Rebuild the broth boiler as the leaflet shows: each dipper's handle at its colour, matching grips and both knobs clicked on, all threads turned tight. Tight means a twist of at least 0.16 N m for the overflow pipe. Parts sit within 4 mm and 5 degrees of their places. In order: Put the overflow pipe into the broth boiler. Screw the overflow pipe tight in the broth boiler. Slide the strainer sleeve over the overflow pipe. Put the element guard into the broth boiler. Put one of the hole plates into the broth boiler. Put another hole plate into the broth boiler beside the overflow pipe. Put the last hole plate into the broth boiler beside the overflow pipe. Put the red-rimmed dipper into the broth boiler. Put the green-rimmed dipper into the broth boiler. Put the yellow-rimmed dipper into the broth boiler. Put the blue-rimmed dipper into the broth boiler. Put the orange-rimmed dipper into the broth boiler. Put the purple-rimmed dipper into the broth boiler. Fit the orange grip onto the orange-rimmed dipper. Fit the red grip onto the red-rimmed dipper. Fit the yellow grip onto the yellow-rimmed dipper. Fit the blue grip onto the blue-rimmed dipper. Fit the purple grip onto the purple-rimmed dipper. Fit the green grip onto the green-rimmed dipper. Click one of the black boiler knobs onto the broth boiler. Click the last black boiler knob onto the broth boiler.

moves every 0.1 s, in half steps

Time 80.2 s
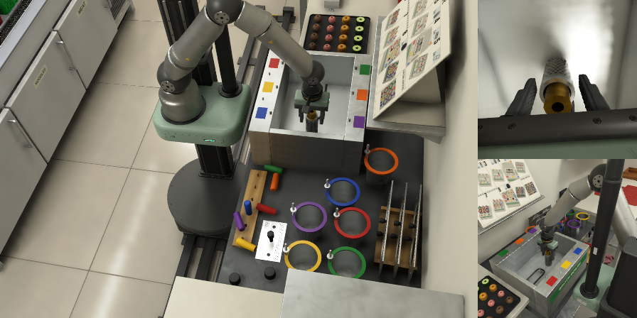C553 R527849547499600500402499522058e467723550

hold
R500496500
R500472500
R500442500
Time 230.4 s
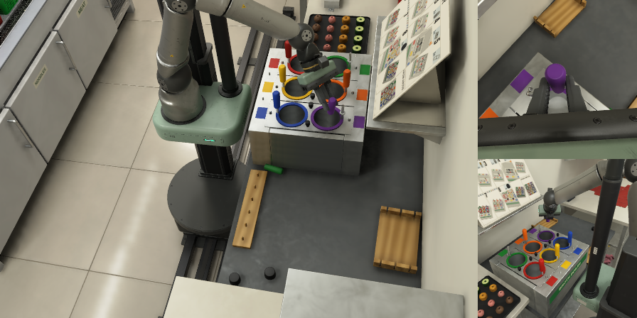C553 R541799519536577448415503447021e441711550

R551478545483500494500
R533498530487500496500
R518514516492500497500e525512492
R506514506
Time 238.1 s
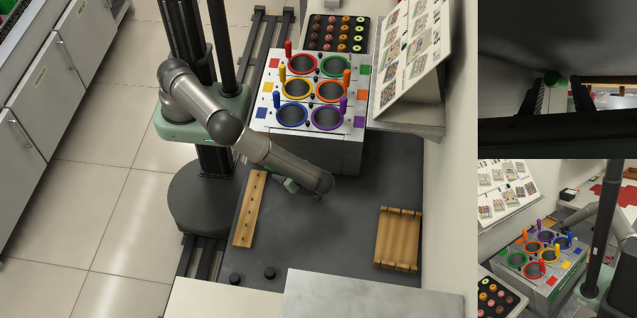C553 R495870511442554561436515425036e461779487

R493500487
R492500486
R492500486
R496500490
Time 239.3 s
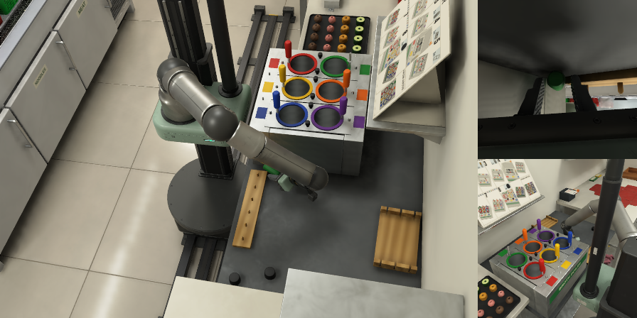C553 R491871511444561556433507426036e459774487

hold
hold
hold
R500500500500500500464
hold
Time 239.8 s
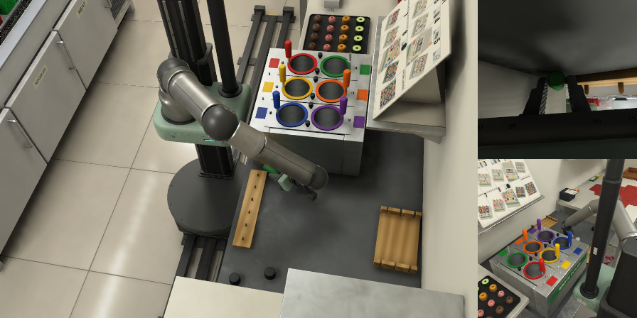C553 R492871511444561556433507426022e459774487

hold
hold
hold
R506490497
R508476492
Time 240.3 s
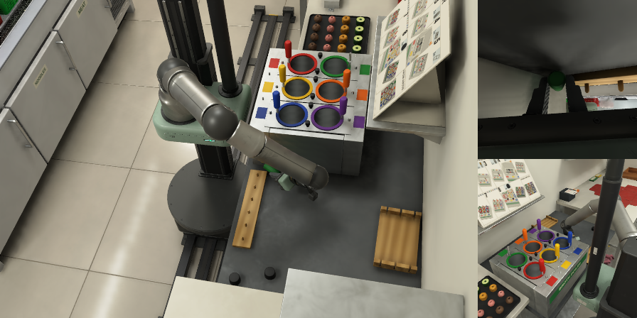C553 R492870511444561556433507426022e459773487

R510462484501498493500
R508450477504496487500
R510438476506494483500
R516428476506490477500
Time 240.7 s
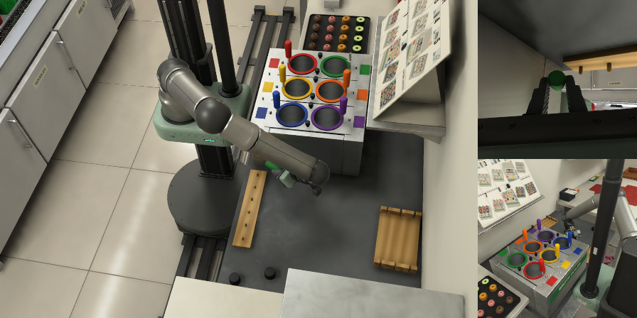C553 R495858506449565556437517424022e455766487

R525408480509488472500e463450506
R534392483510486467500e459448507
R535386484509484463500e459446513
R538384490509482460500e462448516
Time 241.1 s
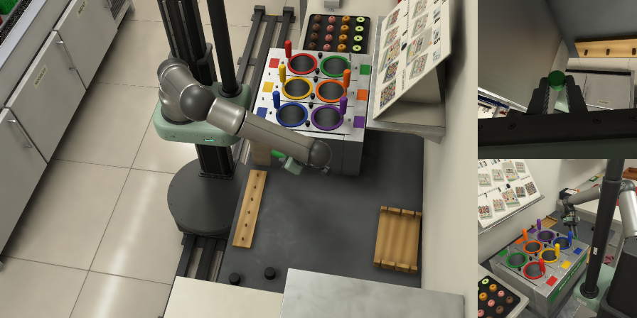C553 R502834502461574555454536419022e446754490

R541384499509478458500
R547388510507478456500
R552398530506478455500
R558410552504476456500
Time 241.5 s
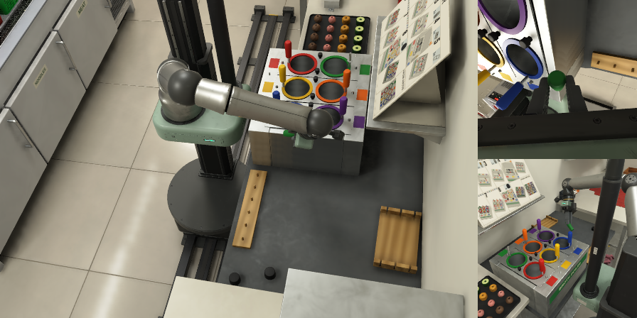C553 R513810506478582553483550415022e440744494

R561426575503474455500e490470521
R564440589501474453500e492476520
R562448596500474455500e496476521
R564452600497474455500e501478521
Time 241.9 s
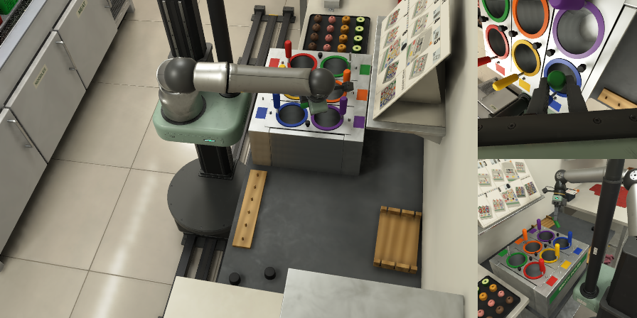C553 R527797526497586550518550415022e438738499

R562454599496474456500
R562456599494474458500
R564462600492476458500
R564468603492476458500
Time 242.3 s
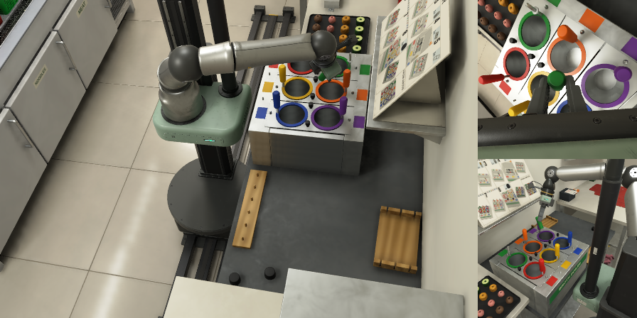C553 R540788548515587546549534420022e442733505

R565482605492476460500e535494524
R566496606490478465500e545498525
R562510602490482467500e549500530
R555522595489484472500e548500534
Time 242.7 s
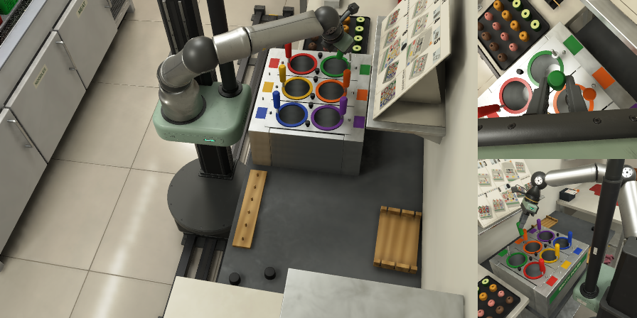C553 R554788571530585544568513428022e451732511

R548530579492488477500
R538530564494490483500
R527526544496494487500
R518520530496496493500
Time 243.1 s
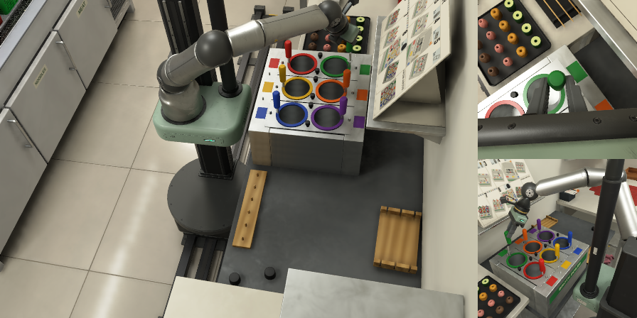C553 R562793584537583542574501432022e459733517

R510510516499498496500
hold
R499500499
hold
R500502500
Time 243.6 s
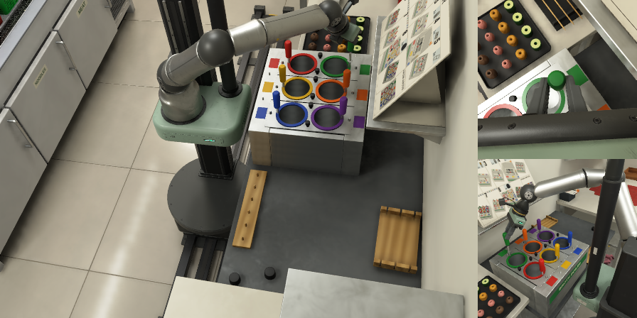C553 R563794585538582542574500433022e461733518

R500512500497500500500
R499522501494500500500
R500526503
R500526500
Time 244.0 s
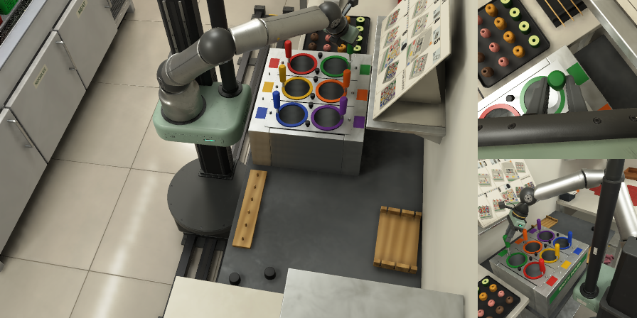C553 R563798585538583540574498433022e462733519

R501530499
R500532500
R500530500
R500524500
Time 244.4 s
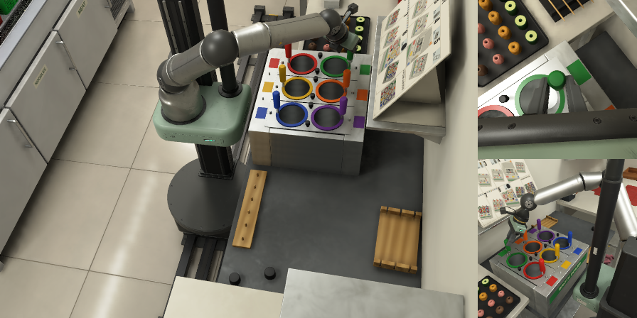C553 R563805585538583540574499433022e463734519

R501520501499500501500
R501518501
R501520501497500503500
R501524501
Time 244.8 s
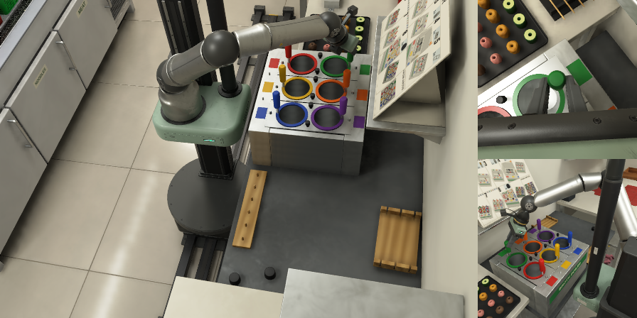C553 R563806585539583540574498433022e464735519

R501524501
R501522501
R500510500497500503500
R499500499499500501500
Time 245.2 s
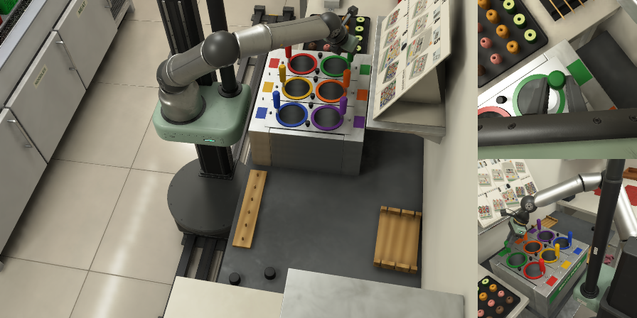C553 R563806585538583540574499433022e464735519

R497494500
R497492500
R500494500
hold
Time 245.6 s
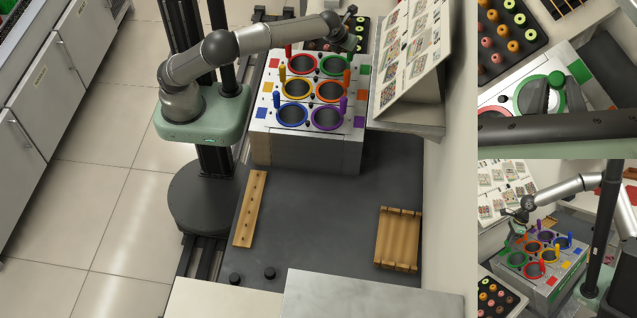C553 R563805585538584540574498433022e463734519

hold
R500498500
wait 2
R501506501
R501512504
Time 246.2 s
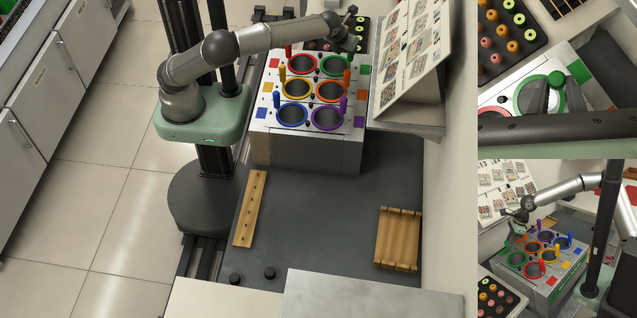C553 R563806585538583540574498433022e464734519

hold
hold
hold
R500506500500500500535
hold
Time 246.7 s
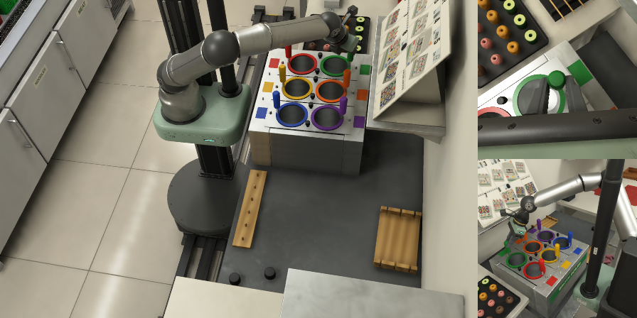C553 R563806586539583540574498432028e464735519

R500504500
hold
R493484490
R483460475
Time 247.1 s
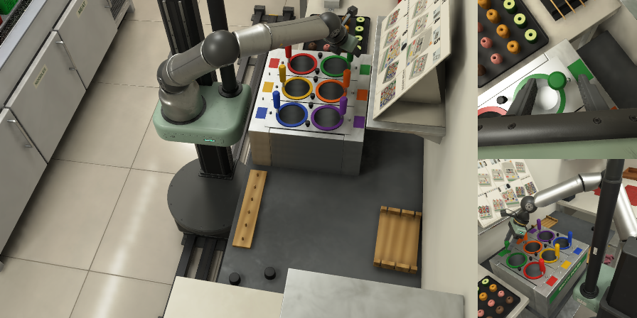C553 R562806585539583540574498432057e463734519

R469444455e451486473
R459444434499498501500e438488463
R451456411496496501500e429492458
R445474397494496503500e426498455
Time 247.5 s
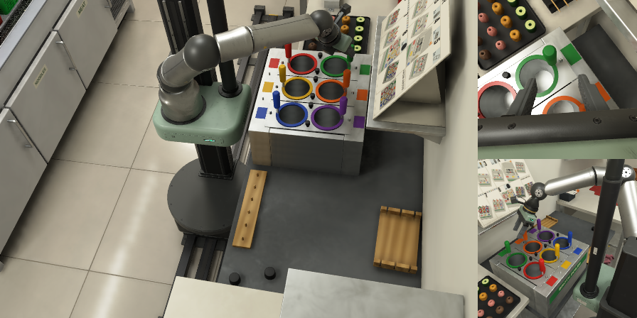C553 R554794571538584539575497433057e450731512

R441490390492494503500e426506455
R438504387490492504500e429512455
R436520388490492504500e432516458
R438534390490492504500e438518460
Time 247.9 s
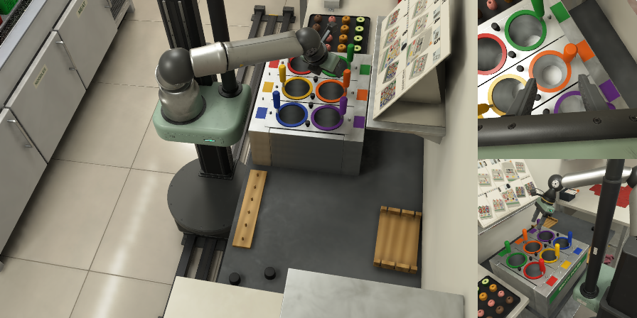C553 R540795547534587535578495437057e433733502

R438544392489492506500e441522463
R439550397489492506500
R438556398489490506500
R438556398487490507500
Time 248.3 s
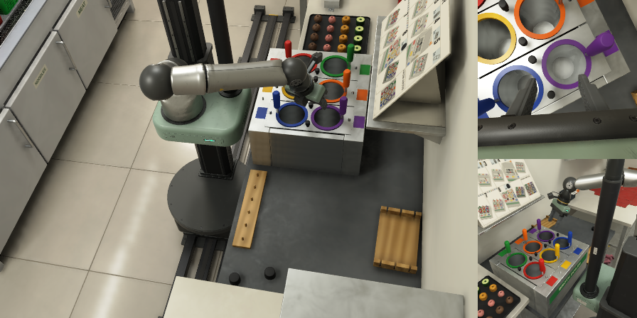C553 R526805524529591530582493443057e421739494

R439556400487490507500
R439556400487490507500e456530476
R438556398489490506500
R438554398489490506500
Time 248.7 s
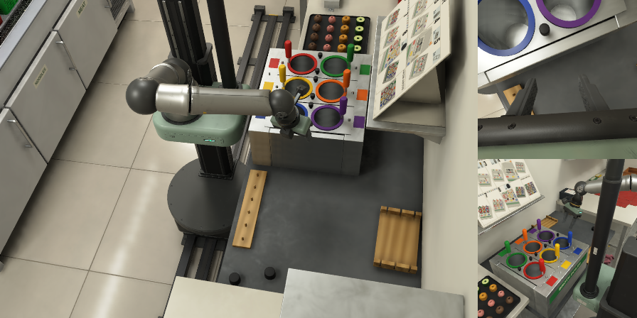C553 R513818501522594524587492451057e411745489

R439554400487490507500
R439554400487490507500
R439554400487490507500e469532483
R438554398487490507500
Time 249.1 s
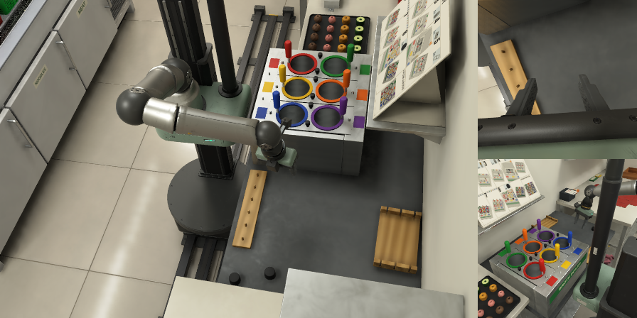C553 R499829479516597517591492458057e403751486

R438554398489488508500
R439552400489490508500
R439554400489490506500e479536484
R438554398490490507500e480542483
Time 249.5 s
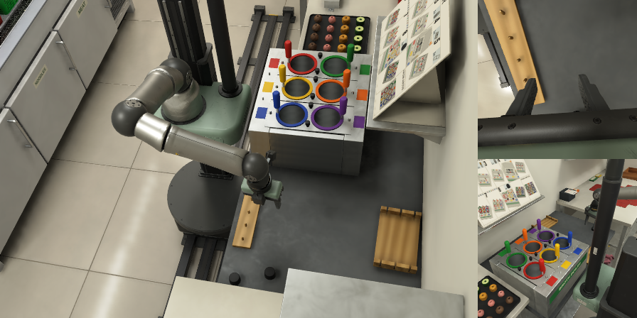C553 R485841457510599510594494467057e398759482

R438552398490492507500e487540484
R439550400490492507500e490540484
R436548400492492506500
R436548400492492506500
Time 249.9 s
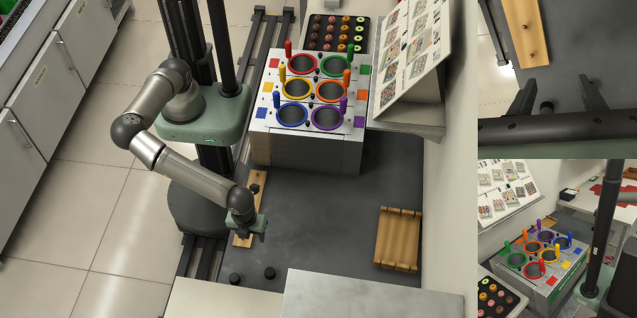C553 R471853435504600505596497473057e396768479

R443542409492492506500
R452534424494494506500
R462526439e501536490
R472520455496498501500
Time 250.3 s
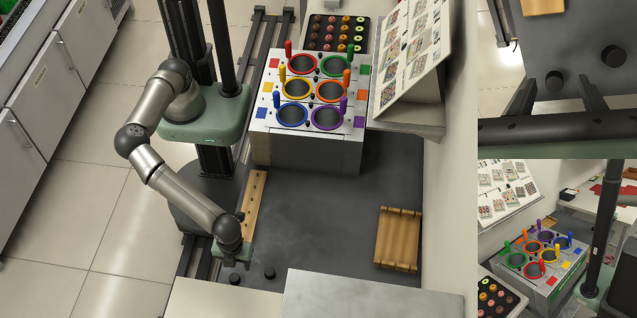C553 R460861417500600501597500478057e396777476

R482512473
R493504490
hold
hold
hold
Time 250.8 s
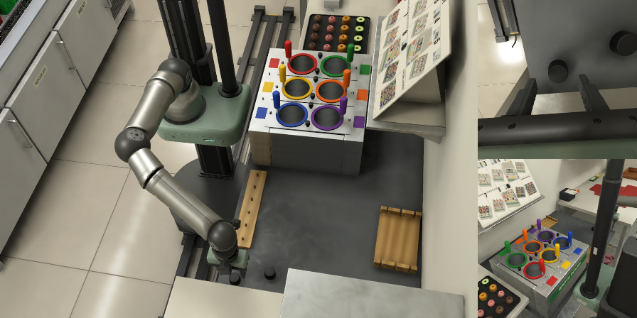C553 R457862414500600500598500478057e396778476

R501526499
R504554499
R503556500
R501538501
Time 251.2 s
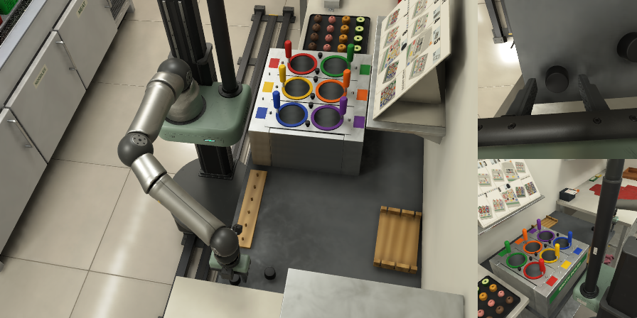C553 R458871414500600500598500478057e397783474

R500520500
hold
hold
hold
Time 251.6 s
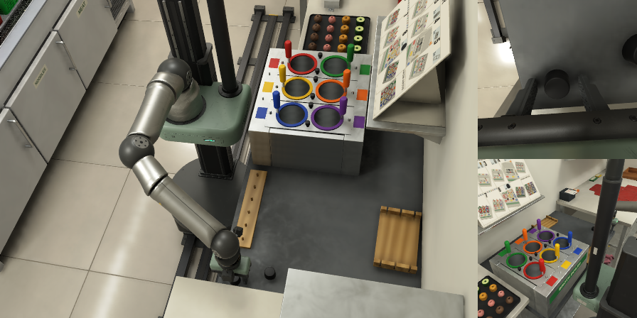C553 R458873414500600500598500478057e398784474

R500500500500500500460
R500500500500500500460
R500500500500500500460
R500500500500500500490
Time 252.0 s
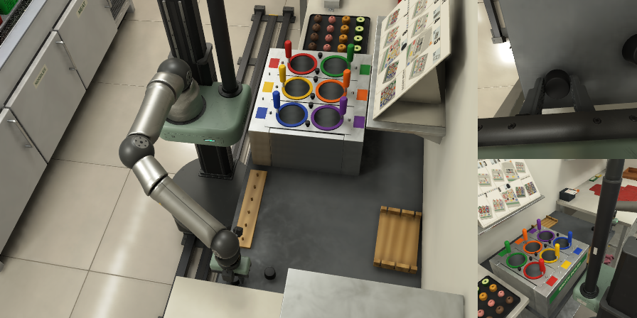C553 R458874414500600500598500478034e398784474

R500494503500500500490
R501484507500500500490
R504474521500496500500
R508468542500492500500e479472510
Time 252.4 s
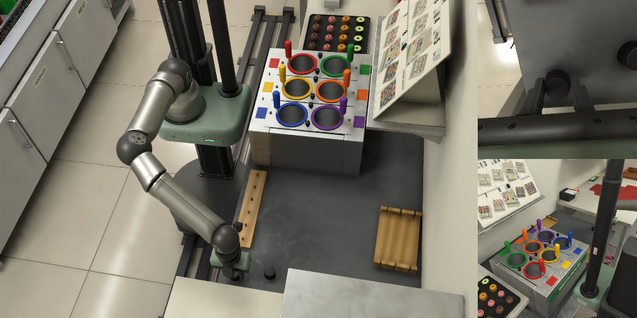C553 R459869417500600499598500480034e396781475

R513462566500486500500e475460514
R520456591503480500500e475448520
R524448606503476500500e476442524
R524446609500474500500e476442527
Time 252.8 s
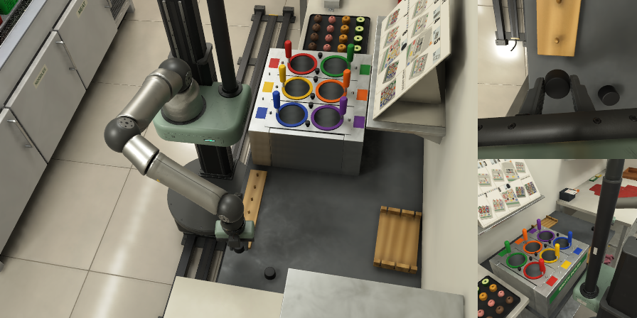C553 R463859437500600500600500496034e391770479

R523444610500472500500e480442528
R524442609503470500500e487444530
R524440609503468500500e491448528
R525438610501466501500e494450528
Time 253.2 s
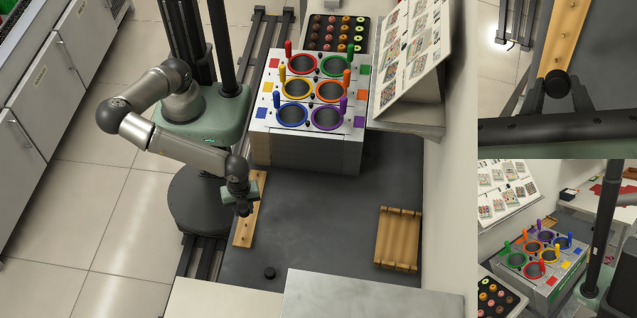C553 R468846461500600499598500519034e387758486

R525436610500466500500e497452528
R525438610501466499500e500458528
R524438609503464500500e503462525
R525438610503462500500e508464523
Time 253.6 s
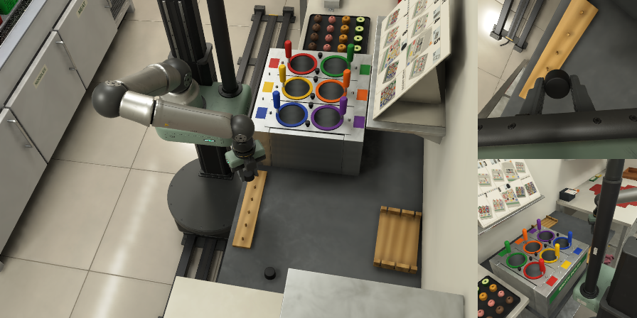C553 R474833485500600499590500544034e387748492

R524442612503464500500e513468518
R524446615501464501500e518472516
R525450616500462500500e525476511
R525456619501464499500
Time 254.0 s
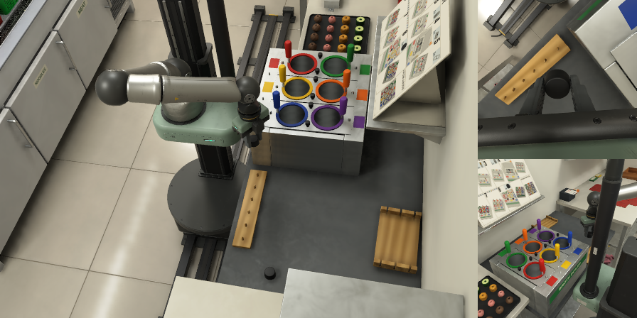C553 R479821510500600499574501567034e391741496

R524460620503464500500
R524464623503464500500
R525470624503466500500
R524478626501468499500
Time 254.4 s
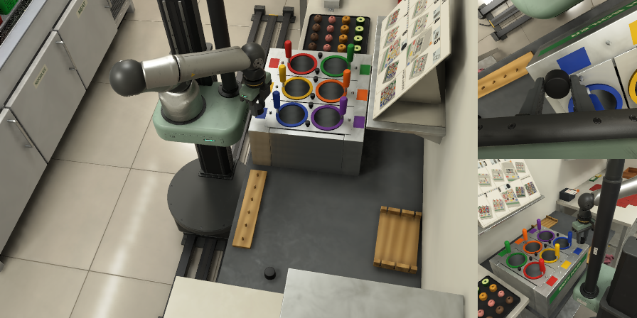C553 R484815537500600499555500584034e402735498

R525488627501468499500
R525496627501470501500
R527504626501472501500
R525514624501474499500
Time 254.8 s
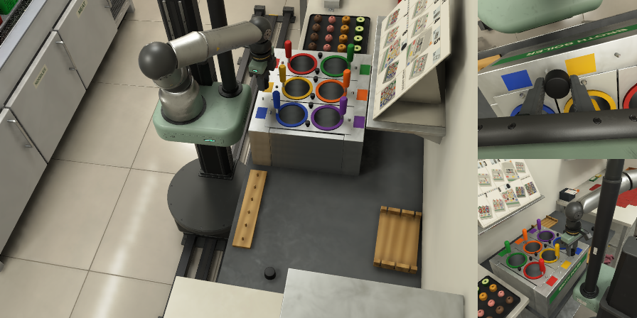C553 R489815564500600499535501594034e423728505

R523520613503478497500
R521522595503482500500
R517518574503486500500
R513512552501490499500
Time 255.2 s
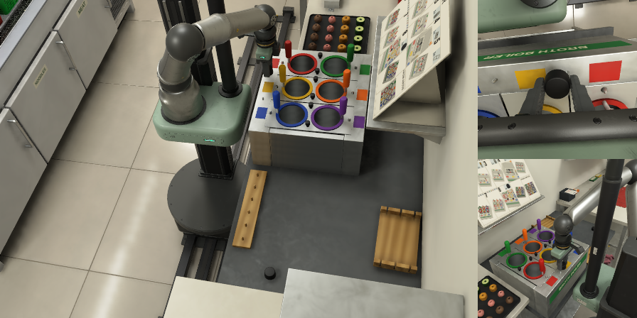C553 R492819582500600500523501597034e441724516

R507506530
R504502513
hold
R500500500
hold
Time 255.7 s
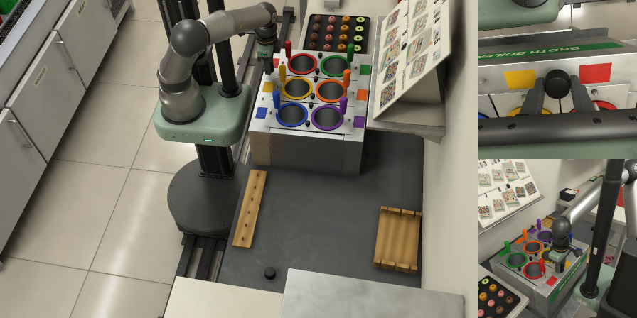C553 R493820585500600500522500598034e444724519

R500508500
R500520500
R499526501
R499524501503500500500
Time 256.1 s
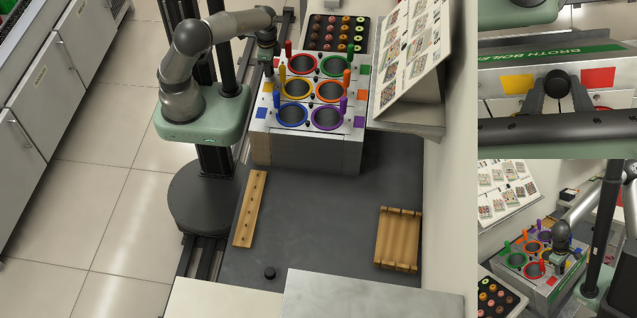C553 R493824585500600500522500598034e446724520

R500522500
R500522500500500500500
R500520500
R500524500
